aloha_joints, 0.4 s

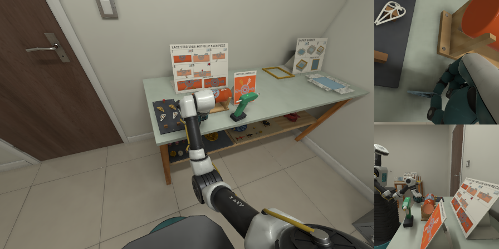R joints 43 -1 101 -15 -109 14, 554 -263 15, -21 1 -98, 90 -38 -19, 0, tips 17 37 106, 19 51 107, 7 43 69, -10 41 61, -22 40 55. Torso joints 196. Base. Camera 163 -32 506, 62 -27 -74, -34 -94 6
[0.748, -0.017, 1.759, -0.263, -1.909, 0.237, 0.00, 0.017, 0.037, 0.106, 0.019, 0.051, 0.107, 0.007, 0.043, 0.069, -0.010, 0.041, 0.061, -0.022, 0.040, 0.055, 0.196, 0.000, 0.000, 0.000]

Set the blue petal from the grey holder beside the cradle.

[0.754, -0.022, 1.743, -0.278, -1.903, 0.240, 0.00, 0.018, 0.037, 0.106, 0.019, 0.050, 0.107, 0.007, 0.043, 0.069, -0.011, 0.041, 0.061, -0.021, 0.040, 0.055, 0.196, 0.000, 0.000, 0.000]
